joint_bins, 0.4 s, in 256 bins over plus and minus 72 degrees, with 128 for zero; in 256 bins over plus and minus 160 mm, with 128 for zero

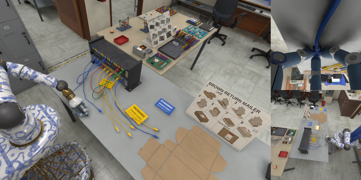R joints -82 83 -59 130 68 33 -1, 368 -22 17, 10 -63 -77, 91 -25 32, 12, tips 0 -14 145, 14 10 146, -8 5 147. Torso joints 589. Base. Camera 167 -582 944, 52 38 -77, 67 -74 8

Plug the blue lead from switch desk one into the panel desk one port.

127 126 126 130 126 128 127 1 128 134 126 121 124 125 132 126 124 128 128 128 128
